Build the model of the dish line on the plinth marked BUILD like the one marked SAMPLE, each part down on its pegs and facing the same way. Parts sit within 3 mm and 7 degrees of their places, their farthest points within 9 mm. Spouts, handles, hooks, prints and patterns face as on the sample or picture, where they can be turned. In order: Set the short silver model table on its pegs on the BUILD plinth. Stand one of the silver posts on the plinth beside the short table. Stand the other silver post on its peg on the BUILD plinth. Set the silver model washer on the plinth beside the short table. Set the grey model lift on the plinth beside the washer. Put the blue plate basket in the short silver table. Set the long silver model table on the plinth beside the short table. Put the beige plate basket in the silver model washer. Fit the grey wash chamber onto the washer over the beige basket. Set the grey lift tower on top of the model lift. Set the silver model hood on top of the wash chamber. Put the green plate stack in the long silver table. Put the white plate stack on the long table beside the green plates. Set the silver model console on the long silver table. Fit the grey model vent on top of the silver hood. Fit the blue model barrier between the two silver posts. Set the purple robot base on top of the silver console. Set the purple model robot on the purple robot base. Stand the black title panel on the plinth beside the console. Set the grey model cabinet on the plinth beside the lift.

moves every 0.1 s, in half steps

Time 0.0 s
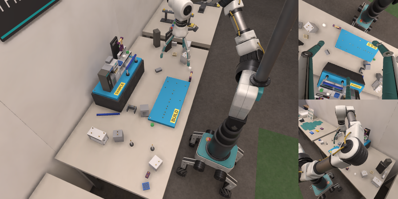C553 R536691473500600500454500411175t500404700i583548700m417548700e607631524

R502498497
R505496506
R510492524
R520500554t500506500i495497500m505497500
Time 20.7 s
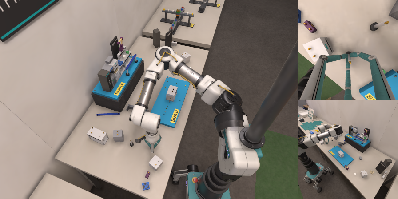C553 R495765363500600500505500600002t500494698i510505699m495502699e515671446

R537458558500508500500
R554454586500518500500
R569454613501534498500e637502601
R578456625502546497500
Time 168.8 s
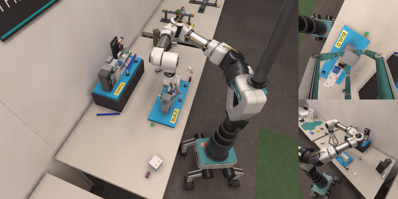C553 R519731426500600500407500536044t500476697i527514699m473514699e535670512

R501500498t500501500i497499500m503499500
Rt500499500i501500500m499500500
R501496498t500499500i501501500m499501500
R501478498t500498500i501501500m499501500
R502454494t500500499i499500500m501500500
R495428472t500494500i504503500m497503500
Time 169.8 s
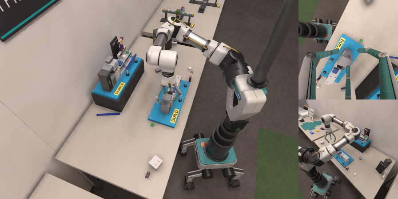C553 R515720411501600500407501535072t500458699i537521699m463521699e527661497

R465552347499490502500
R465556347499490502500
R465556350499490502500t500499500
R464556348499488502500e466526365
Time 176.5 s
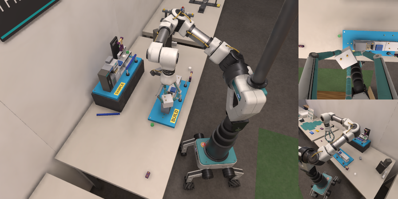C553 R517714415499600498581501558049t500467699i520513698m469520699e535650502

R532454617500590497500
R537472627501570498500e597518609
R535502626501546498500e597536604
R527554589501522498500
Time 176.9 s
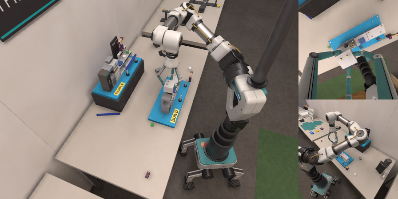C553 R522710437499600498599501516049t500467699i520513698m469520699e552653521

R515596545
R505600511
R501576498i484493496
R503540495
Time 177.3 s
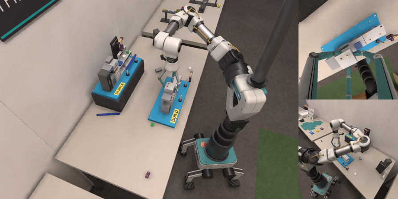C553 R524726444500600498599500513049t500467699i520513698m469520699e555661527

hold
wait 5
R502496497
hold
hold
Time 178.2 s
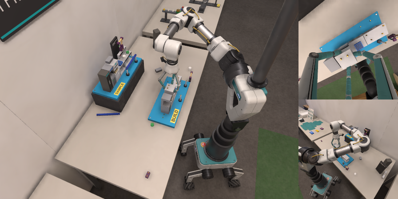C553 R524728443500600498599500513049t500467699i520513699m469520699e555662527

R501498496
R499500492
R497502488500498500500
R498504486
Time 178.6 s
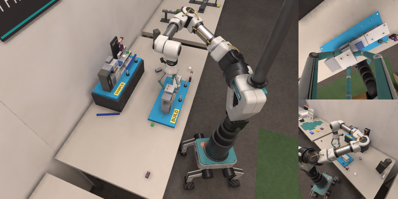C553 R523728442500600498599500513049t500467699i520513699m469520699e554662526

R498504489500498500500
R500508493
R501510496
R502512497
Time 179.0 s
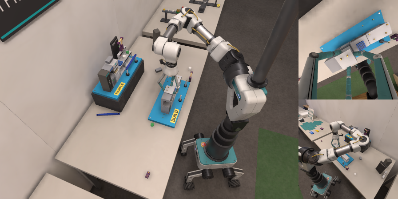C553 R523730441500600498599500514049t500467699i520513699m469520699e552662525

R502510497
R501510498e506502505
R501512498
hold
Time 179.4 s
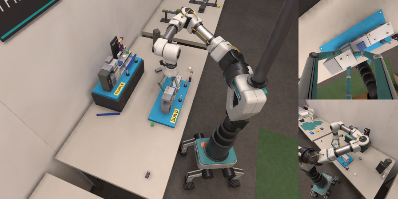C553 R523732441500600498599500514050t500467699i520514699m469520699e552662525

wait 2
R502500497t500509498i492496498m512490497
R502496497t500499500i500500501m500500501
Ri501500500m499500500
R502494497t500499500i501501500m499501500
R502478497t500498500i501501499m499500499
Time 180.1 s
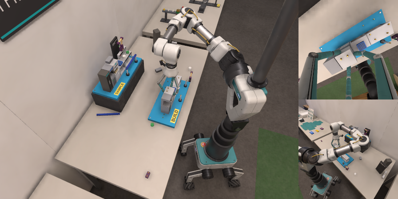C553 R523732441500600498599500514053t500465699i521514699m468521700e552662525

R501456496t500498500i502501500m498501500
R495436489t500491500i511506500m493503500
R490426480502498501500i515507500m493503500
R480428466502496501500t500495500i513505500m495501500
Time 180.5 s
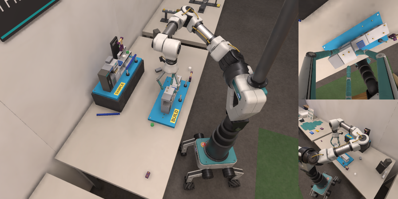C553 R522724440500600498599500514066t500459699i528518699m463523699e552659524

R469438451500488500500m500499500e467464457
R454464430500464500500m502498500e449472441
R441488414502438501500t500502500i498499500e433482425
R436516405502420501500t500508501i493496501m506496500
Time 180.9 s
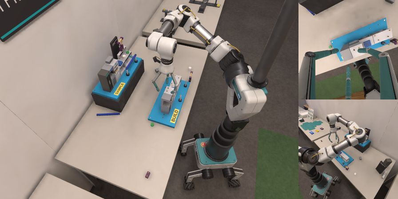C553 R516715431500600499596500527075t500456699i537522699m462523699e542653513

R436536407502412501500t500512500i490494500m510494500
R441554414500410503500t500512500i490494500m510494500
R448566421500410503500t500512500i490494500m510494500
R456578431500420503500t500511500i490494500m510494500e451542445
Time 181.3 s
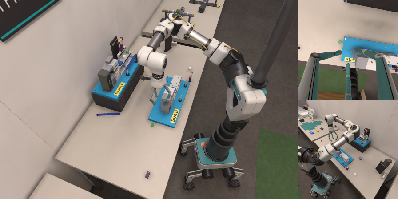C553 R503724414501600500563499578046t500472699i525514699m473516699e529657497

R464584444499434502500t500502500i498499500m503498500e463542456
R473584459499458502500t500507498i490495497m510494497
R481582469t500502500i498499500m503498500
R486580475t500504499i495497499m505497499
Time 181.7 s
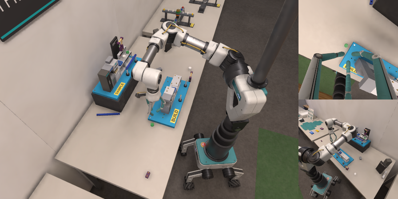C553 R497739405500600500537499593026t500480698i516509698m483510698e523664490

R490580480t500509498i489493497m511493497
R493582485t500501500i498499500m502499500
R497580490t500496502i505503502m496502502
R499570494
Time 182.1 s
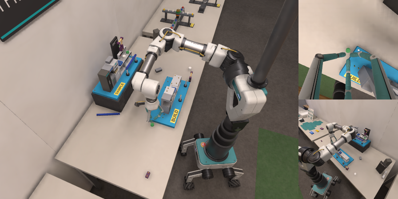C553 R495754402500600500537500593021t500482699i513508698m486508698e520672487

R501558496
R502534497
R501514498
hold
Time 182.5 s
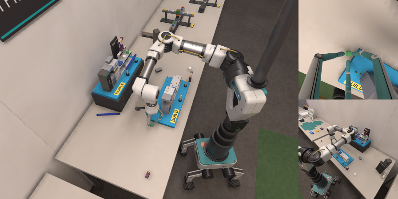C553 R495762402500600500537500593028t500479700i518510699m483510699e519676486

hold
R503514500
R503528500
R503536500
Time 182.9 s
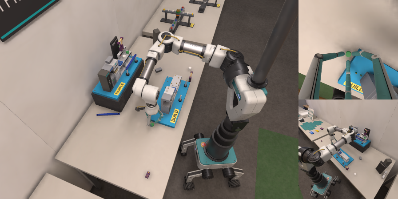C553 R495765402500600500537500593028t500479700i518510699m483510699e519677486

R501530498
R502518497
hold
hold
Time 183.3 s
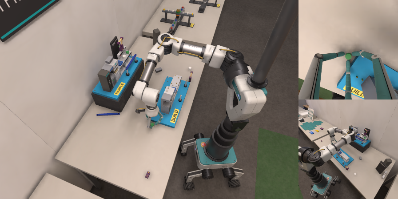C553 R495769402500600500537500593028t500479700i518510699m483510699e519679486

Rt500503500i498499500m502499500
Rt500505500i496498500m504498500
Rt500505500m504498500
Rt500505500i496498500m504498500
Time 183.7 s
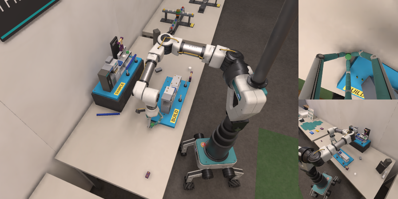C553 R495769402500600500537500593021t500484700i515509699m486508699e519679486

Rt500506500i496498500m504498500
Rt500503499i497498499m503498499
Rt500508497i490493496m511493496
Rt500513494i483489492m518489492
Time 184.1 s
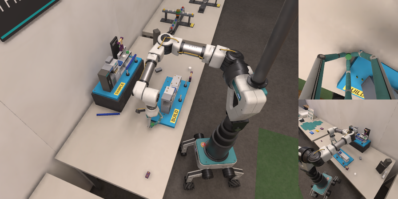C553 R495769402500600500537500593018t500486700i514509700m486508700e519679486

Rt500515494i481489492m519489492
hold
Rt500513495
hold
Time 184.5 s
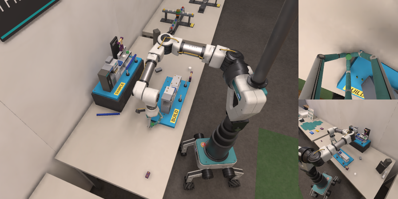C553 R495769402500600500537500593016t500487699i513508699m487508699e519679486

hold
R501478498
R501454498e504474505
R501418498e507458507
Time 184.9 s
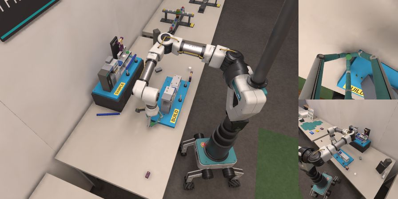C553 R495766402500600500537500593016t500487698i513508699m487508699e519678486

R503388500e512444511
R503362500e514434508
R506348502
R512346511
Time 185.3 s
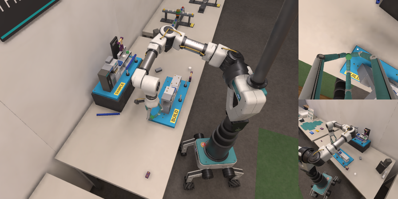C553 R495744403499600500537500593016t500487698i513508699m487508699e521666487

R519348526
R535366554
R552388582500502500500t500512496m519489491
R566430607501508498500e570478602
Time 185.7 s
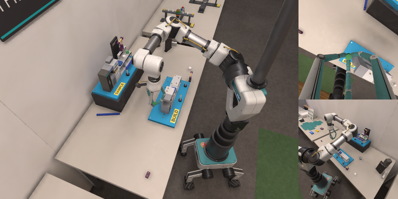C553 R499721409499600500537500593016t500487698i513508699m487508699e528656495

R576466621501514498500
R581502627501522498500
R583522628503526500500
R581534627503528500500
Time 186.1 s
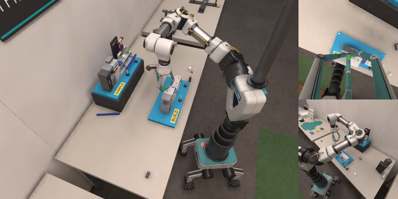C553 R512716431499600499546501589016t500487698i513508699m488508699e544658517

R579538626503528500500
R581542624500528500500
R581544624502528501500
R579548623503526500500
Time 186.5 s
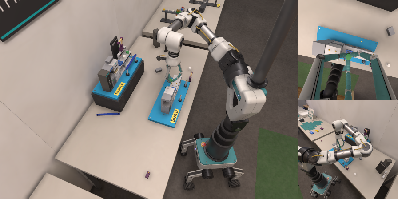C553 R528725457498600500562501578016t500487698i513508699m488508699e566669536

R577554619503524500500
R568562608501520498500
R560568592
R542562562503506500500
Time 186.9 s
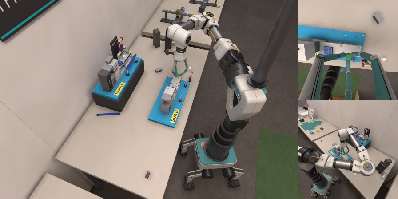C553 R540736478498600500571501570016t500487698i513508699m488508699e594683546

R524550532
R509528511i480489491m518489492
hold
R501500498500500500500
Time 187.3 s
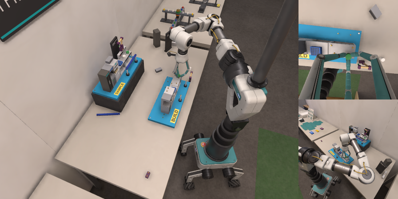C553 R543743482498600501572500569016t500486698i513508699m488507699e602686546

R502498497
hold
hold
R502502497502500501500
R502506494502502504500
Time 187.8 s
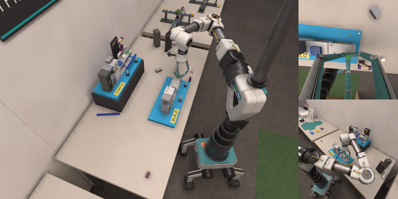C553 R543743482498600501572500569016t500486698i512508699m487507699e602686546

R502510494
R502510497
R501512498
R501512498
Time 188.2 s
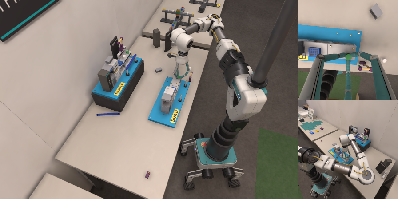C553 R543745482497600502573501569016t500487698i512508699m487507699e602686547

R502512497i482489492m519490492
R502512497
hold
hold
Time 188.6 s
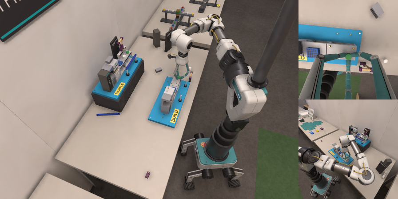C553 R543747482497600502573501569016t500486699i512509698m488507698e603686547

hold
R500500497t500509498i486491495m514492495
R500498497t500503499i495497498m505497498
Rt500499500i501500500m499500500
R501496498i501501500m499501500
R504478501t500498500i501501500m499501500
R509458509t500500499i499500500m501500500
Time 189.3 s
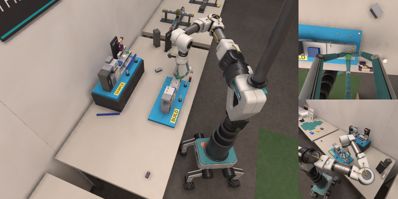C553 R543745482497600502573501569021t500484699i514510699m486509699e603686547

R529446538500508500500t500497500i502501500m498501500
R551452573500522500500t500495500i504501500m496502500
R571488603498548499500t500494501i505502501m495502501e655562483
R583526618498570499500
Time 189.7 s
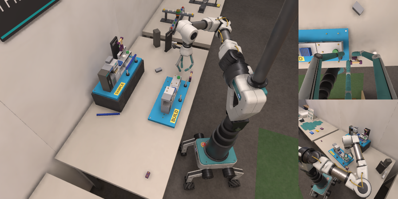C553 R550739494497600502581501559029t500479699i517511699m482511699e618691546

R585556622497584498500
R582568623498586496500i501500500m499501500
R576574614500578497500e660444438
R568574601500564497500e630432443
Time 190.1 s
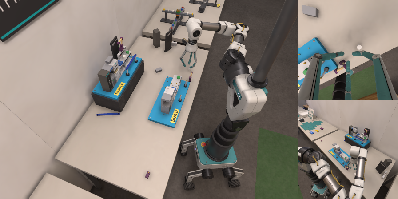C553 R566752517500600499600500508032t500478699i519512699m481512700e649698537

R553564577501542498500e589444455
R538552554503522500500
R516530522
hold
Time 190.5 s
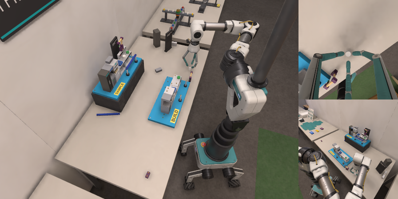C553 R572761526500600500600500493032t500478699i519512699m480512700e661691531

hold
hold
R500498497
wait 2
R498498499
R497498498
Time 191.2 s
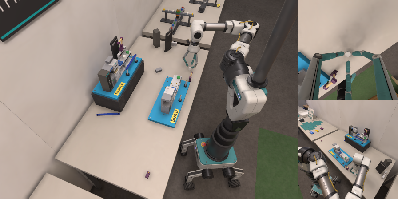C553 R572761526500600500600500494032t500478699i519512699m480512700e661691531

hold
R500498497
hold
hold
R502514497
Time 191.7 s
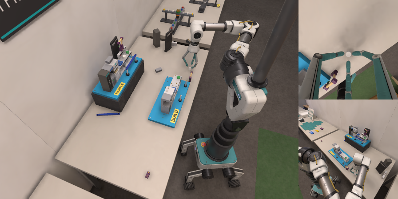C553 R572761526500600500600500494032t500478699i519512699m480512700e661691531

R502530497499500502500
R502536497
R502532497e502512497
R501518498e501512498
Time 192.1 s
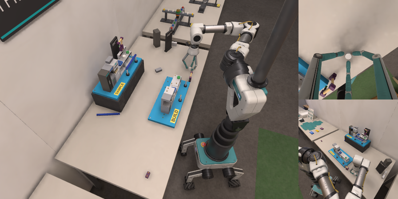C553 R572768526500600500600500494032t500478699i519512699m480512700e661692530

R501508498e501508498
hold
Rt500502500i498498500m502498500
Rt500504500i496497500m504497500
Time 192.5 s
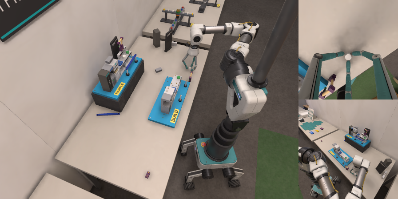C553 R572768526500600500600500494030t500479699i518511699m481511699e662693530

Rt500504500m504497500
Rt500504500i496498500m504498500
Rt500504500i496498500m504498500
Rt500504500i496498500m504498500
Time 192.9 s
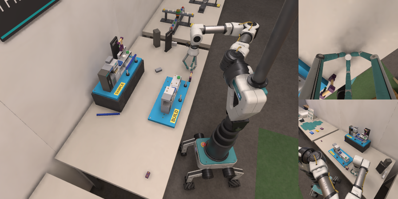C553 R572768526500600500600500494020t500484699i514508700m486508700e662693530

Rt500499500i500499500m505497500
Rt500504498i494496497m507496497
Rt500511496i486492494m513493494
Rt500514495i483492493m515492493
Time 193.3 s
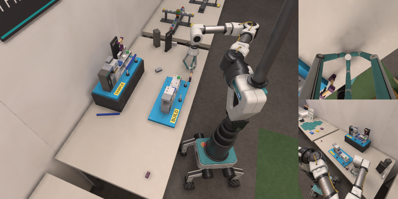C553 R572768526500600500600500494017t500484699i513507699m488507699e662693530

Rt500513496m515491494
Ri483491494
hold
Ri483490493m516490493
